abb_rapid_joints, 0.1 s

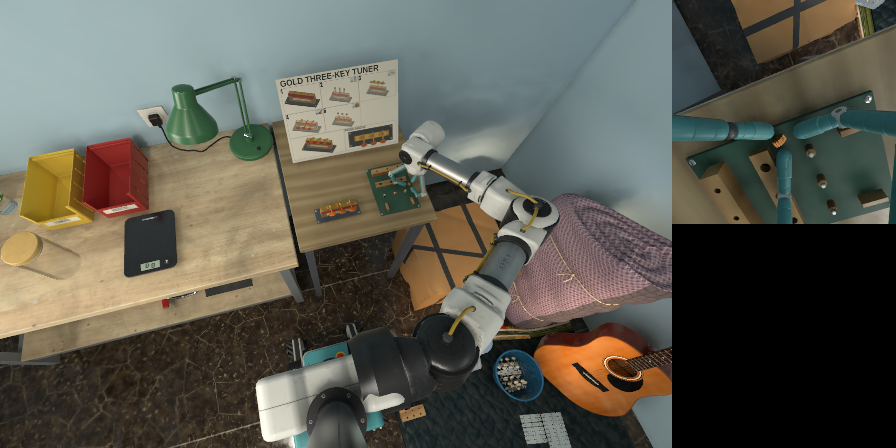R joints 72 60 -88 89 81 -76 -98, 581 -435 -13, 0 0 -100, -62 78 0, 23, tips 0 -18 167, 15 9 167, -15 9 167. Torso joints 430. Base. Camera 41 -25 1052, 40 -10 -91, -24 -97 0
MoveAbsJ [72.4,59.9,-88.1,89.4,80.6,-76.5,-97.9], vmax, fine, tool0;
g_MoveTo 22.5;
Set_thumb [0.0,-17.7,167.0];
Set_index [15.3,8.7,167.3];
Set_middle [-15.2,9.2,167.4];
Set_torso [429.8];
Set_base [0.0,0.0,0.0];

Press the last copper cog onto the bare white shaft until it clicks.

MoveAbsJ [72.2,59.7,-87.3,89.5,80.6,-77.1,-88.3], vmax, fine, tool0;
g_MoveTo 22.8;
Set_thumb [0.0,-17.9,166.7];
Set_index [15.5,8.3,167.4];
Set_middle [-14.9,9.7,167.3];
Set_base [0.1,0.0,0.0];
